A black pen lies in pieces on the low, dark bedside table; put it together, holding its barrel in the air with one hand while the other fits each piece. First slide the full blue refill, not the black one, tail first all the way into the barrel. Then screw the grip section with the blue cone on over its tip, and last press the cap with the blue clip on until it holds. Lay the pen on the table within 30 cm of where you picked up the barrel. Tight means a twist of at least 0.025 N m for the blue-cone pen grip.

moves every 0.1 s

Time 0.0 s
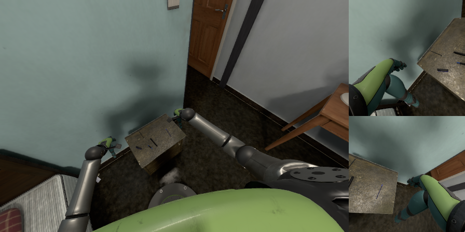C554 R507676370500600500468500595096t515488623i521606624m504606625r487607622l472604602e579626290 L402688324500600500532500405096t515512623i521394624m504394625r487393622l472396602e418635216

hold
R496503497500499500500
R491508493499497499500
R481518486498493499500
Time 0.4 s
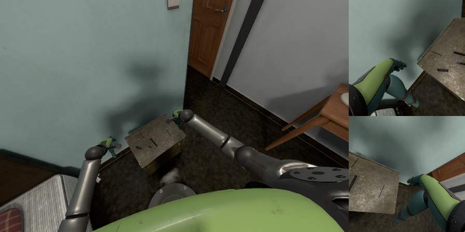C554 R505679368501600499465502593096t515488623i521606624m504606625r487607622l472604602e578626290 L402688324500600500532500405096t515512623i521394624m504394625r487393622l472396602e418635216

R469527478498488498500
R462533472497486498500
R459535470497485498500
R459537469496485498500
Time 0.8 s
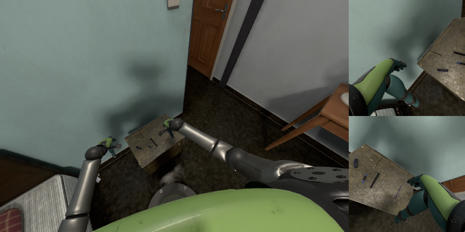C554 R488694356505600495445507583096t515488623i521606624m504606625r487607622l472604602e569629289 L402688324500600500532500405096t515512623i521394624m504394625r487393622l472396602e418635216

R459537468496485497500
R459536468497485498500
R458536469497485498500
R462536471497486498500
